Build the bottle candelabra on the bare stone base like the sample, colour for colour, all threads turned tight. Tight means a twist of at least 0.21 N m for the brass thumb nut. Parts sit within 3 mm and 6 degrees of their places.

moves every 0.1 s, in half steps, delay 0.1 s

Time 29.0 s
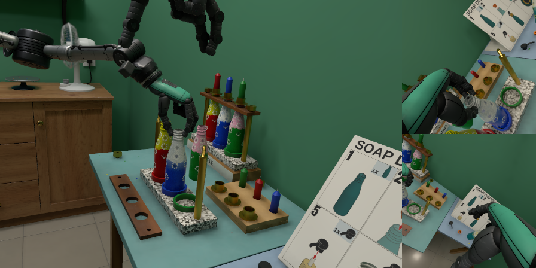C518 R492506361500600501589499545096t515488623i524605624m506606625r490540566l479539559e421465279 L491564436515599500401515506021t514472624i523437625m506436626r490457556l478458551e384525476

Lt500501500i500498500m500498500
L500494500t500501500i500498500m500498500
L500490500t500503500i500497500m500496500
L500476500t500508500i500491500m500491500r500502503l500500502
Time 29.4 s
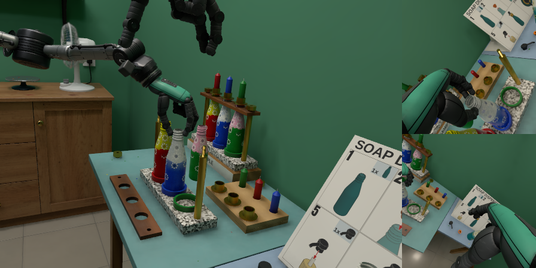C518 R492506361500600501589499545096t515488623i524605624m506606625r490540566l479539559e421465279 L491563437515599500401515506025t514474624i523434626m506433626r490457556l478458551e384525476

L498460500r500502506l500501503
L493448506500498502500t501504500m500495499r500501505l501502506
L483446515500494502500r500500503
L468452530499492502500r500500502l500500503
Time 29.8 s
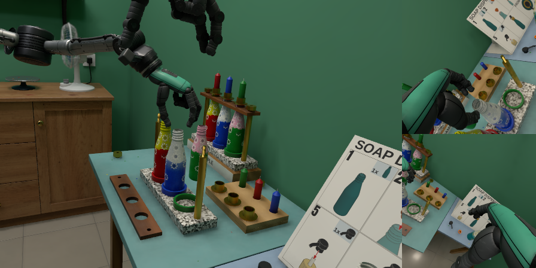C518 R492506361500600501589499545096t515488623i524605624m506606625r490540566l479539559e421465279 L491556437514599500401514505040t514481624i523426626m506426626r490459561l478460554e384522477

L453462544499492504500r500500502l500500502
L439474560499492504500r500500502
L427486570499490506500r500500502e433488554
L418496578499488506500r500500502l501500501
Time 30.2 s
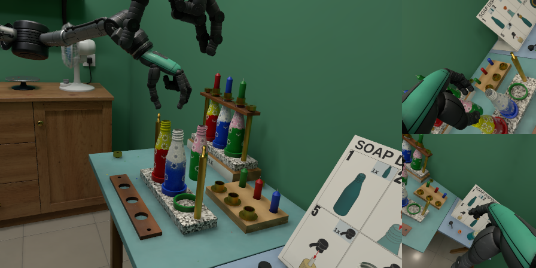C518 R492506361500600501589499545096t515488623i524605624m506606625r490540566l479539559e421465279 L482548446512599501401512499041t515481625i523426626m506425625r490459563l478460558e378520484

L416502578499486506500r500500502
L417508580498486507500
L417512580498486509500l500501501
L417512580498486509500
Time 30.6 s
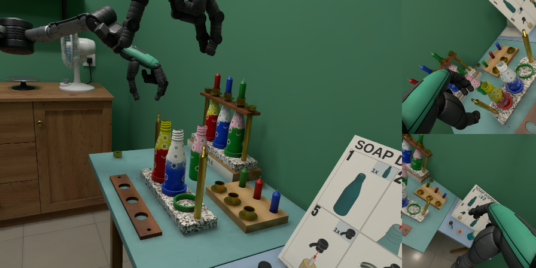C518 R492506361500600501589499545096t515488623i524605624m506606625r490540566l479539559e421465279 L463548464508600501401508489041t515481625i523426626m506425625r490459565l479460559e356518496

L417512580499488506500
L416512578499488506500
L418512578498488507500
L420512577498488507500
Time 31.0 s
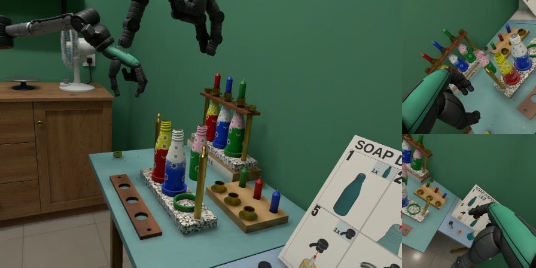C518 R492506361500600501589499545096t515488623i524605624m506606625r490540566l479539559e421465279 L446550481504600501402504480041t515481625i523426626m506425625r490459566l478461560e337516500

L426510574499490504500
L440508558499492504500
L457506542499494504500
L476504520
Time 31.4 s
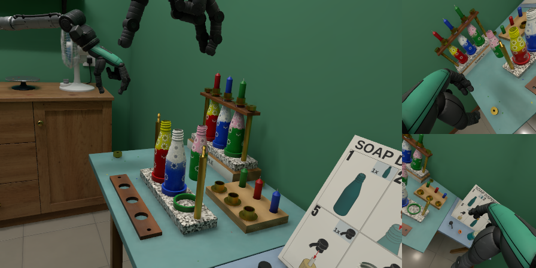C518 R491506361500600501589499545096t515488623i524605624m506606625r490540566l479539559e421465279 L431553495500600500404500473041t515481625i523426626m506425625r490459566l478461560e323511500

hold
L500498500500500500500
hold
B500500499
L500500500 B503503493
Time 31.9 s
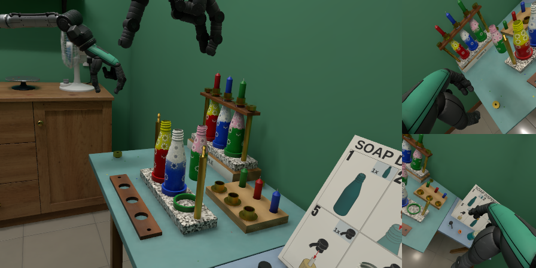C518 R492506361500600501589499545096t515488623i524605624m506606625r490540566l479539559e421465279 L430553496500600500404500472041t515481625i523426626m506425625r490459566l478461560e322510500

B507508481
B512515466
B517520453
B523524442
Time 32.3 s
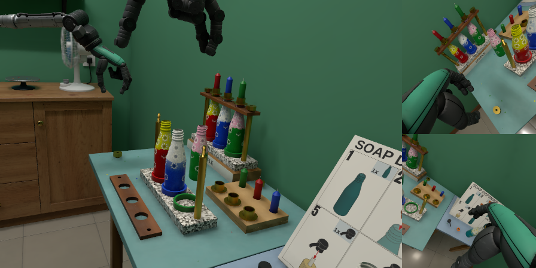C518 R491506356500600502592499539096t515488623i524605624m506606625r490540566l479539559e414465280 L439552495500600500402500479041t515481625i523426626m506425625r490459566l478461560e334511509

B526527434
B528530427
B530531423
B531532422
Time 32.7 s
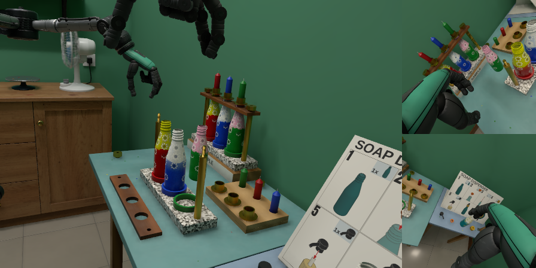C518 R491506346501600501597499523096t515488623i524605624m506606625r490540566l479539559e403465283 L462553493500600500400500495041t515481625i523426626m506425625r490459566l478461560e358511521

B529531424
B527529429
B524525436
B521522446
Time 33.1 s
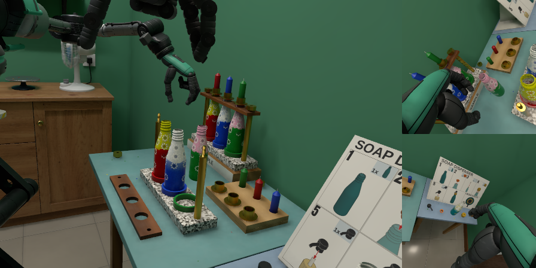C518 R486506332501600501600499499096t515488623i524605624m506606625r490540566l479539559e384465293 L494553481500600500402500520041t515481625i523426626m506425625r490459566l478461560e404511534

B516517458
B510512471
B505506485
hold
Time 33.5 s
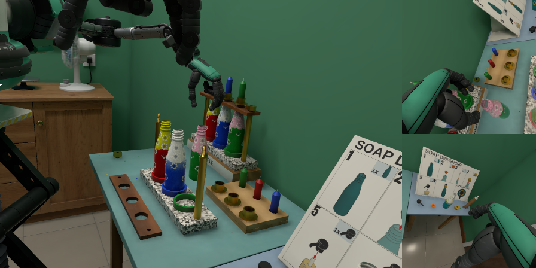C518 R484507326501600501599499487096t515488623i524605624m506606625r490540566l479539559e378465297 L508553473499600500405499531041t515481625i523426626m506425625r490459566l478461560e420511536

hold
hold
hold
hold
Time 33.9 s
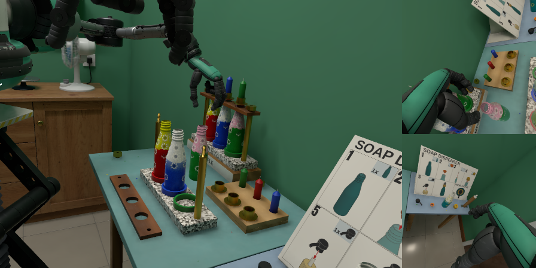C518 R483506325501600501599499487096t515488623i524605624m506606625r490540566l479539559e378465297 L507553472500600500405500531041t515481625i523426626m506425625r490459566l478461560e420511536

hold
hold
hold
L498514499
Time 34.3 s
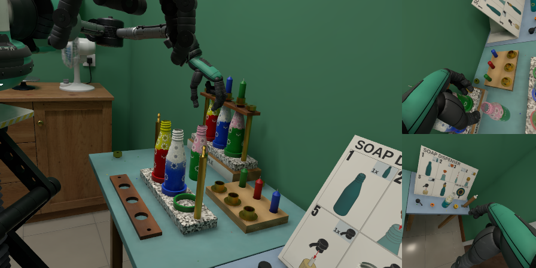C518 R483506325501600501599499487096t515488623i524605624m506606625r490540566l479539559e379465297 L508553472500600500405500531041t515481625i523426626m506425625r490459566l478461560e420511536

L496532501
L496548501
L496554501
L496552501
